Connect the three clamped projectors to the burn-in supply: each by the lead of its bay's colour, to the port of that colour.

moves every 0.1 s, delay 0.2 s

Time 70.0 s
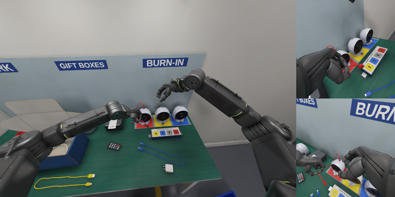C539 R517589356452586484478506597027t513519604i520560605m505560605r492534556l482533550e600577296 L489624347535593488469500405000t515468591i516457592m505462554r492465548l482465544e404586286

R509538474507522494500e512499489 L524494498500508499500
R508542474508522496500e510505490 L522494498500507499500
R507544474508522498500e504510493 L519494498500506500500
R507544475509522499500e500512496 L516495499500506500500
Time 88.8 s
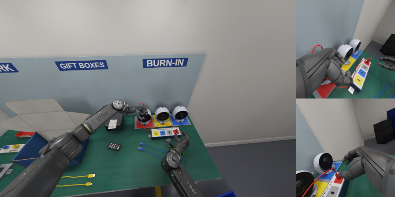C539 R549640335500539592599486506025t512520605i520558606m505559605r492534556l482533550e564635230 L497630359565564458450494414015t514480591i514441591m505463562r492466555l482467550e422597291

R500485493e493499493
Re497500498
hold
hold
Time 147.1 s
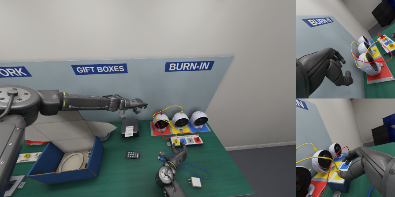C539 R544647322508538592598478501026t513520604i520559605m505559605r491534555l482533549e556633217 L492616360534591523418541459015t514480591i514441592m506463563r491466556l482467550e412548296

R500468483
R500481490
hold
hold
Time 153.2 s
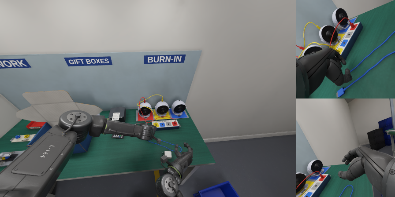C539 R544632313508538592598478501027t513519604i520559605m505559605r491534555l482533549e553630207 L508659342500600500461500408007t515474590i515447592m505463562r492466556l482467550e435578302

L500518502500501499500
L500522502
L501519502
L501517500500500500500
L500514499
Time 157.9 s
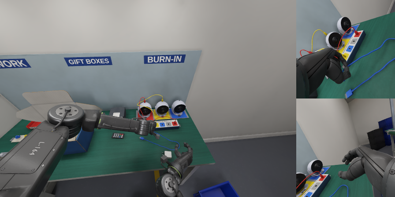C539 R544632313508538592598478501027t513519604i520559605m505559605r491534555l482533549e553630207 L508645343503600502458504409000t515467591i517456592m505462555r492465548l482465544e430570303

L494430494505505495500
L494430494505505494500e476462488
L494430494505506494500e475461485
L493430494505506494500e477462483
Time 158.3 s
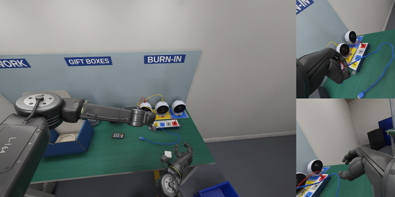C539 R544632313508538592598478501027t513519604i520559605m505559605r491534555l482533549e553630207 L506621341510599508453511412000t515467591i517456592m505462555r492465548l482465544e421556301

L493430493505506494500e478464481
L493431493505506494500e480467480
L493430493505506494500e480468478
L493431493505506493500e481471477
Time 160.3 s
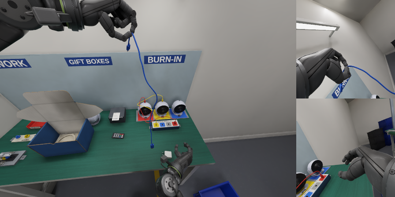C539 R544632313508538592598478501027t513519604i520559605m505559605r491534555l482533549e554630207 L490510328567568530444572460000t515467591i517456592m505462555r492465548l482465544e391533274

L500496498502502498500
hold
hold
L501499498
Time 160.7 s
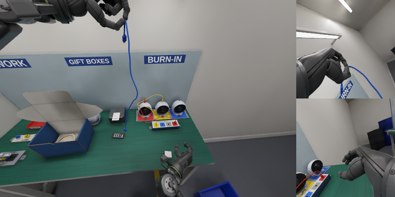C539 R544632313508538592598478501027t513519604i520559605m505559605r491534555l482533549e554630207 L488505326573561530447579469000t515467591i517456592m505462555r492465548l482465544e390537274

hold
hold
L502500498
L503500498
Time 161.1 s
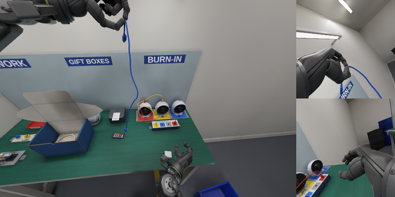C539 R544632313508538592598478501027t513519604i520559605m505559605r491534555l482533549e554630207 L488504326574561530447579469000t515467591i517456592m505462555r492465548l482465544e390537274

hold
L502499498
hold
hold
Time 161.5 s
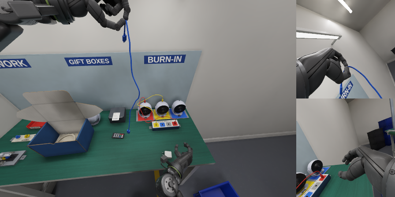C539 R544632313508538592598478501027t513519604i520559605m505559605r491534555l482533549e554630207 L488505326573561530447579469000t515467591i517456592m505462555r492465548l482465544e390537274

hold
hold
hold
hold
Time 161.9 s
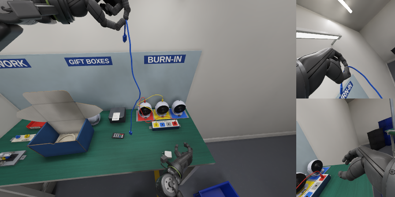C539 R544632313508538592598478501027t513519604i520559605m505559605r491534555l482533549e554630207 L488505326574561530447579469000t515467591i517456592m505462555r492465548l482465544e390537274

hold
hold
hold
hold
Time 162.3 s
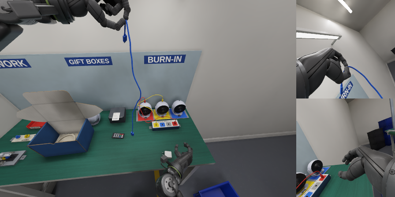C539 R544632313508538592598478501027t513519604i520559605m505559605r491534555l482533549e554630207 L488505326574561530447579469000t515467591i517456592m505462555r492465548l482465544e390537274

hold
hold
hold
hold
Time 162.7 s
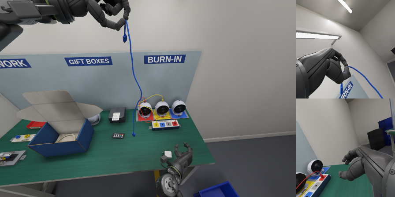C539 R544632313508538592598478501027t513519604i520559605m505559605r491534555l482533549e554630207 L488505326574561530447579469000t515467591i517456592m505462555r492465548l482465544e390537274

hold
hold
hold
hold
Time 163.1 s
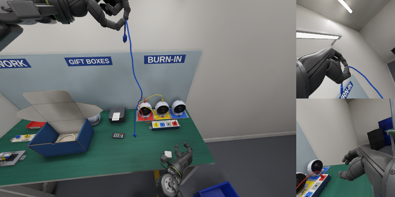C539 R544632313508538592598478501027t513519604i520559605m505559605r491534555l482533549e554630207 L488505326574561530447579469000t515467591i517456592m505462555r492465548l482465544e390537274

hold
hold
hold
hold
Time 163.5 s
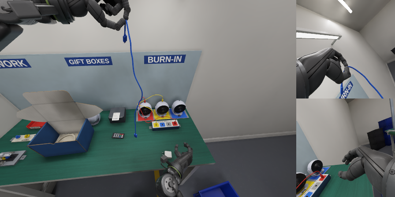C539 R544632313508538592598478501027t513519604i520559605m505559605r491534555l482533549e554630207 L488505326574561530447579469000t515467591i517456592m505462555r492465548l482465544e390537274

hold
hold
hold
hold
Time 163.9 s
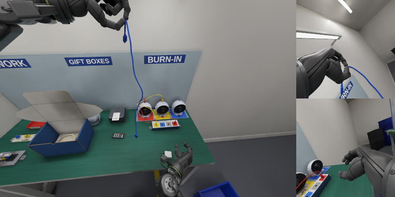C539 R544632313508538592598478501027t513519604i520559605m505559605r491534555l482533549e554630207 L488505326574561530447579469000t515467591i517456592m505462555r492465548l482465544e390537274

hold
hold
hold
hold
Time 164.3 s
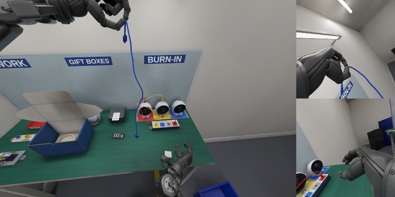C539 R544632313508538592598478501027t513519604i520559605m505559605r491534555l482533549e554630207 L488505326574561530447579469000t515467591i517456592m505462555r492465548l482465544e390537274

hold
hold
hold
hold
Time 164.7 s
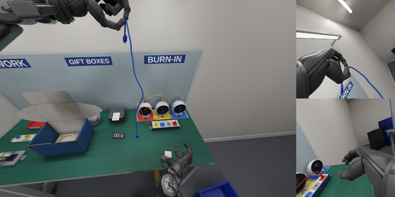C539 R544632313508538592598478501027t513519604i520559605m505559605r491534555l482533549e554630207 L488505326574561530447579469000t515467591i517456592m505462555r492465548l482465544e390537274

R496500506499495501500 L501500503
R491501514498490503500 L501500508
R486501522498484505500 L501500514
R483501527497481506500e522508523 L501500519
R481500529497478506500e535509533 L501500524
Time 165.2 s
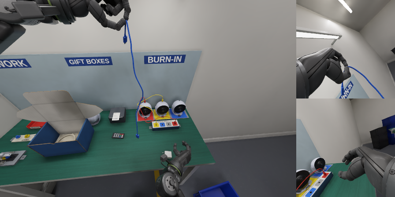C539 R542632316501539592598480508027t513519604i520559605m505559605r491534555l482533549e554630208 L488505328574561530447579469000t515467591i517456592m505462555r492465548l482465544e391537275

R480499530497477506500m500501500e539507538 L501499527
R480497529497476506500e534504536 L502499528
R479495527497476506500e529502533 L501499529
R478492525498476505500e527500532 L500500529
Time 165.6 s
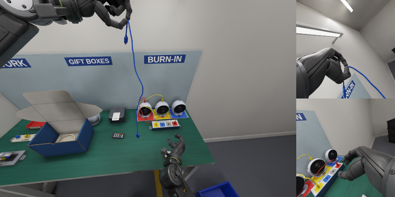C539 R534633326476542588594487532027t513519604i520559605m505559605r491534555l482533549e563633217 L488505336574561529447579469000t515467591i517456592m505462555r492465548l482465544e394539280

R478489523499476504500e528498534 L500500529
R479486521499476504500e530495536 L500500529
R480484519499476504500e531493538 L500500529
R481480517500476504500e533489539 L500499528
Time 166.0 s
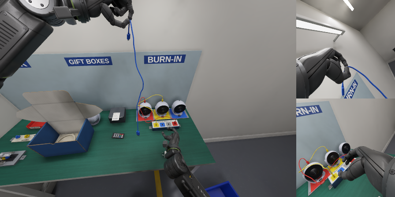C539 R525630334451542576582493557028t513519604i520559605m505560605r491534555l482533549e572633229 L488505347573561529447579469000t515467591i517456592m505462555r492465548l482465544e399540285

R482477515501476504500 L500499527
R483474513501476504500 L500499524
R484473511501476504500 L500499520
R487475509502479503500 L500500516
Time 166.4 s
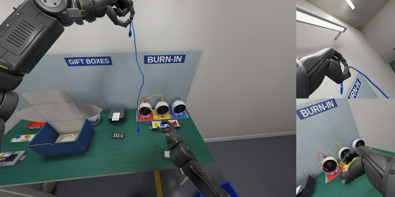C539 R518624340430539560564496577028t513519604i520559605m505560605r491534555l482533549e582630241 L487505357574561529447579469000t515467591i517456592m505462555r492465548l482465544e406540290

R490479506502484502500 L500500511
R494487503501490501500 L500499506
hold
hold
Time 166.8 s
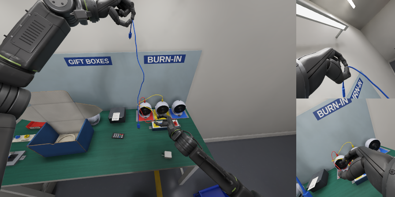C539 R513616342417536543545496589028t513519604i520559605m505560605r491534555l482533549e592624253 L487505362573561529447579469000t515467591i517456592m505462555r492465548l482465544e410541293

L500499498
hold
hold
hold
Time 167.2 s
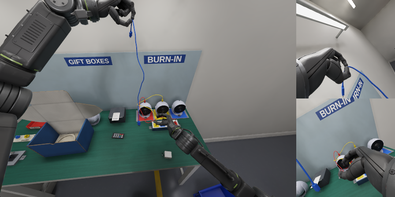C539 R513615342416536541542497590028t513519604i520559605m505560605r491534555l482533549e594622255 L487505363573561530447579469000t515467591i517456592m505462555r492465548l482465544e411541293

R500499499
hold
L499499498
hold
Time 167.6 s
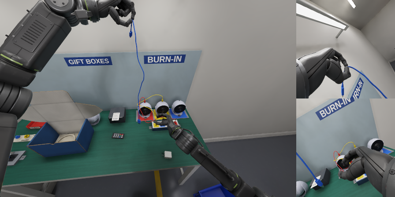C539 R513615342416536541542497590028t513519604i520559605m505560605r491534555l482533549e594622255 L487505363573561530447579469000t515467591i517456592m505462555r492465548l482465544e411541293

hold
hold
hold
hold
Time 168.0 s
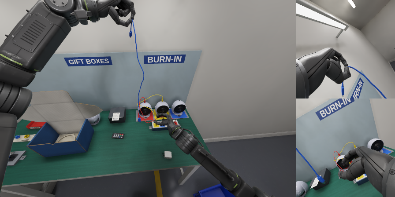C539 R513615342416536541542497590028t513519604i520559605m505560605r491534555l482533549e594622255 L487505363573561530447579469000t515467591i517456592m505462555r492465548l482465544e411541293

hold
hold
hold
hold
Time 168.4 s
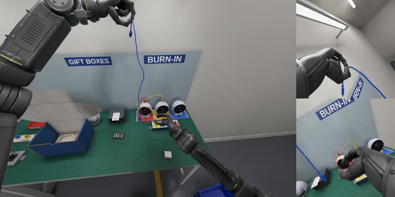C539 R513615342416536541542497590028t513519604i520559605m505560605r491534555l482533549e594622255 L487505363573561530447579469000t515467591i517456592m505462555r492465548l482465544e411541293

hold
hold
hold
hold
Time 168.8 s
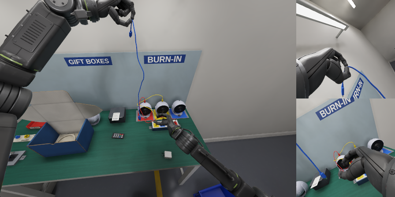C539 R513615342416536541542497590028t513519604i520559605m505560605r491534555l482533549e594622255 L487505363573561530447579469000t515467591i517456592m505462555r492465548l482465544e411541293

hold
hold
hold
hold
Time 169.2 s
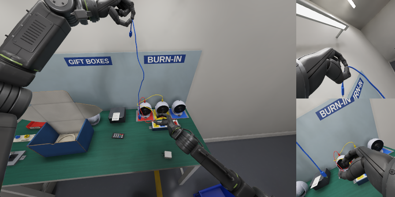C539 R513615342416536541542497590028t513519604i520559605m505560605r491534555l482533549e594622255 L487505363573561530447579469000t515467591i517456592m505462555r492465548l482465544e411541293

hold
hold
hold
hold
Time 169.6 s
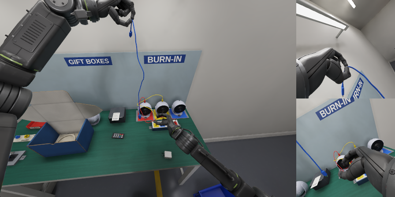C539 R513615342416536541542497590028t513519604i520559605m505560605r491534555l482533549e594622255 L487505363573561530447579469000t515467591i517456592m505462555r492465548l482465544e411541293

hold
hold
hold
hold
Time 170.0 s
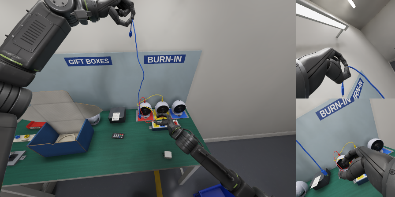C539 R513615342416536541542497590028t513519604i520559605m505560605r491534555l482533549e594622255 L487505363573561530447579469000t515467591i517456592m505462555r492465548l482465544e411541293

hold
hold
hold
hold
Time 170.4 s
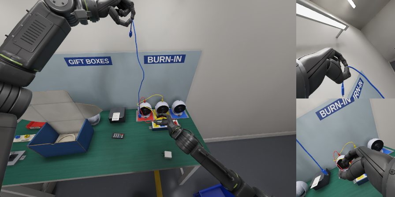C539 R513615342416536541542497590028t513519604i520559605m505560605r491534555l482533549e594622255 L487505363573561530447579469000t515467591i517456592m505462555r492465548l482465544e411541293

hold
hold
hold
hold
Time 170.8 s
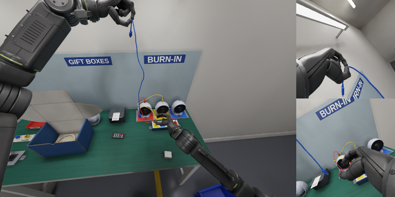C539 R513615342416536541542497590028t513519604i520559605m505560605r491534555l482533549e594622255 L487505363573561530447579469000t515467591i517456592m505462555r492465548l482465544e411541293

R491501503500499500500
R482504507499499500500
R472507511498498499500e477507521
R467509514e473507524 L499500499
R469508513498498498500e474506522
